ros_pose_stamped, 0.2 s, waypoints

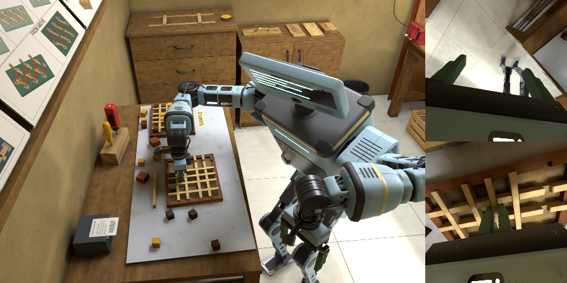R 489 -274 39, 2 0 -100, -46 -89 0, 9. L 477 337 252, 0 0 -100, 0 -100 0, 110. Base. Camera 956 653 1057, -44 -64 -63, -81 58 -3
right_pose: {position: {x: 0.4887, y: -0.2741, z: 0.0389}, orientation: {x: 0.972, y: -0.236, z: 0.008, w: 0.001}}
right_gripper: {position: 0.0092}
left_pose: {position: {x: 0.4767, y: 0.3368, z: 0.2519}, orientation: {x: -1.000, y: 0.000, z: 0.000, w: 0.000}}
left_gripper: {position: 0.1100}
base: {forward: 0.0000, left: 0.0000, turn_left: 0.000}

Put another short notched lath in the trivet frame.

right_pose: {position: {x: 0.4887, y: -0.2741, z: 0.0389}, orientation: {x: 0.972, y: -0.235, z: 0.005, w: -0.002}}
right_gripper: {position: 0.0002}
left_pose: {position: {x: 0.4770, y: 0.3367, z: 0.2516}, orientation: {x: -1.000, y: 0.000, z: 0.000, w: 0.000}}
base: {forward: 0.0000, left: 0.0001, turn_left: 0.000}
